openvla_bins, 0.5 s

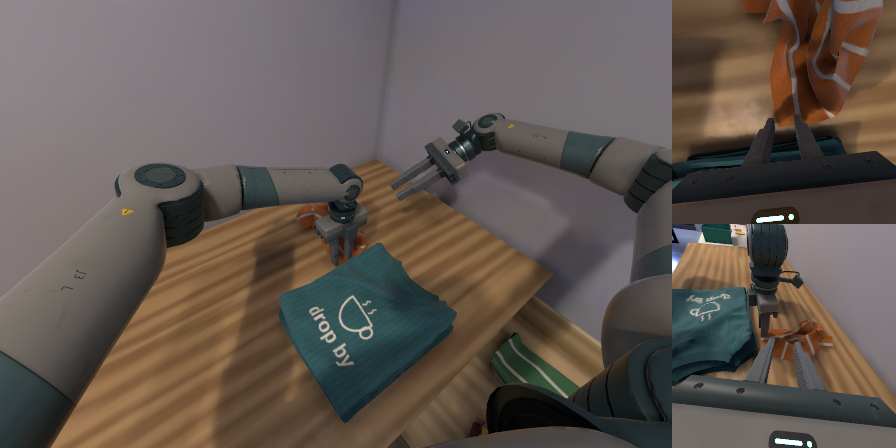R 171 -93 726, -81 51 29, -22 -72 66, 35. L 16 97 765, 0 72 70, 82 -39 41, 35. Base. Head -18 45. Camera 1436, 0 -70 -71

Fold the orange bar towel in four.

128 128 128 128 128 128 69 128 133 133 128 128 128 71 128 128 128 128 128
